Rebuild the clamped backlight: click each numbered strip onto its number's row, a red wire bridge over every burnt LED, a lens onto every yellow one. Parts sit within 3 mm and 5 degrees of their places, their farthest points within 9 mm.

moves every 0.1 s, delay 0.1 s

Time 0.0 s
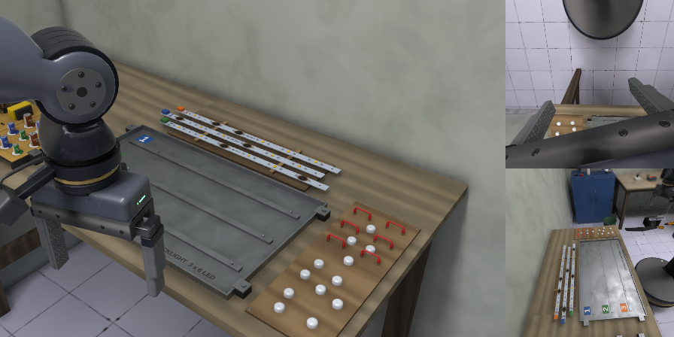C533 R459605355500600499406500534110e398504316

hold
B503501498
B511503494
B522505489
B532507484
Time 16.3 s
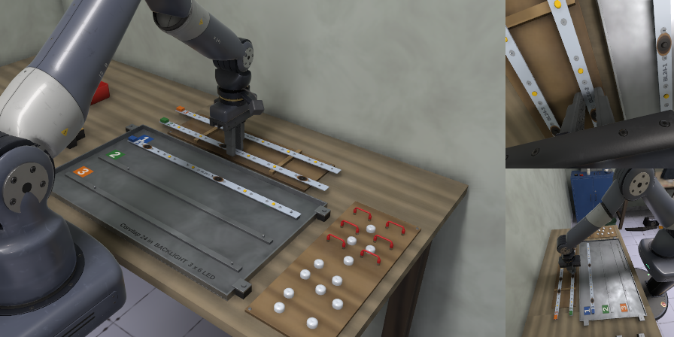C533 R491659509501600500439500421016e457544455

R500495499
R499490498
R494485492
R488482484
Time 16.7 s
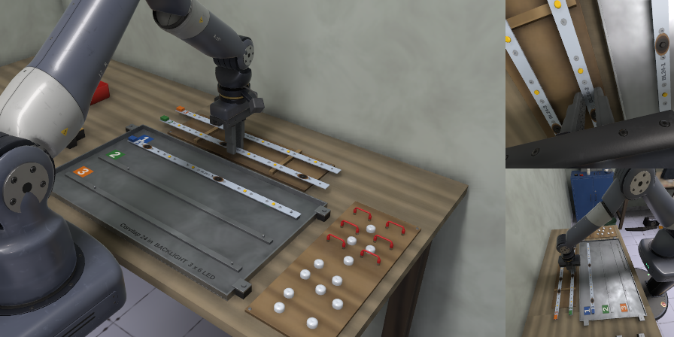C533 R491658508501600500439500421016e456542454

R479486472
R471493461
R467497456
R466499456
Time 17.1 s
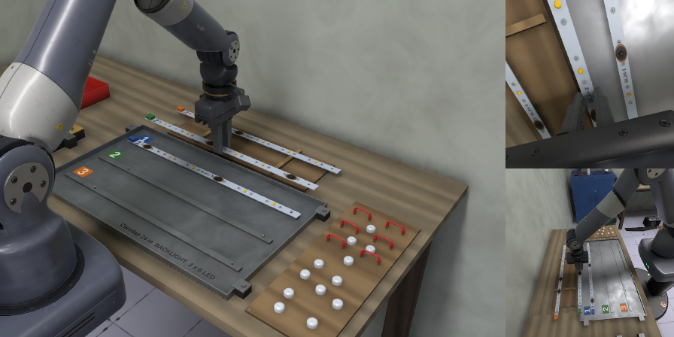C533 R482652497501600500439501421016e451532447

R467500457
R468500457
R472504463
R477509470
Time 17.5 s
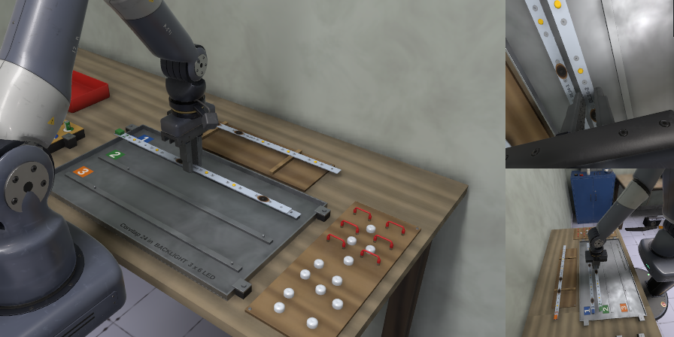C533 R469652481501600500439501421016e444522439

R486511482
R495510492
R499507497
hold
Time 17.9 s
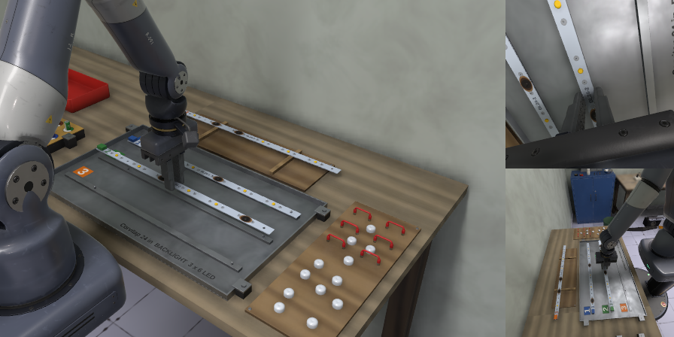C533 R461656471501600500439500421016e443521438

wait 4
R500500500
hold
hold
hold
R500501499
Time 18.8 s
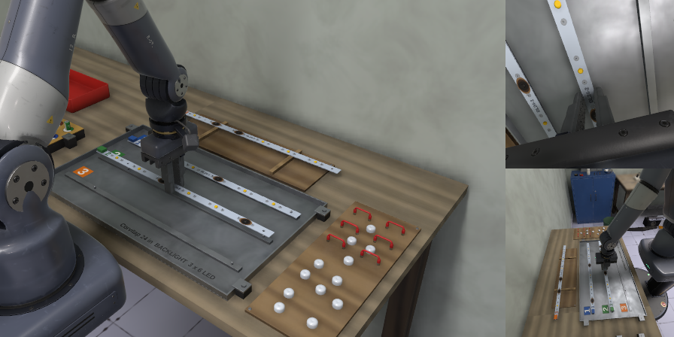C533 R461657471500600500439500421016e443522439

R499503500
R499504500
R500504499
R500504499
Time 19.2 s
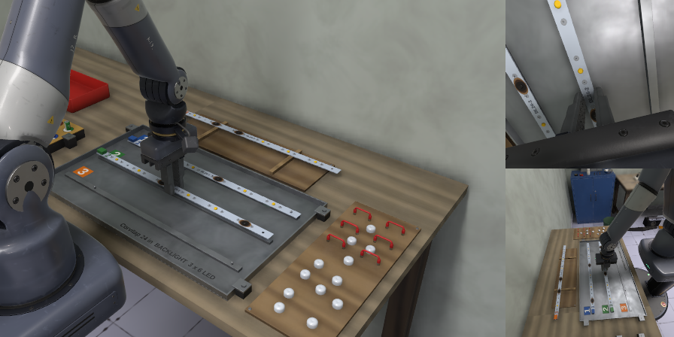C533 R461659471500600500439500421016e443522440

R500504499
R500503499
R500502499
R500501499
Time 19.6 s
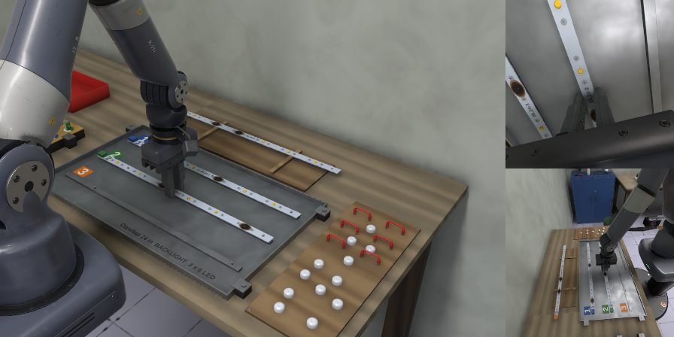C533 R461660471500600500439500421016e444524441

hold
hold
R500500499
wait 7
R500500499500500500510
R500500499500500500507
hold
hold
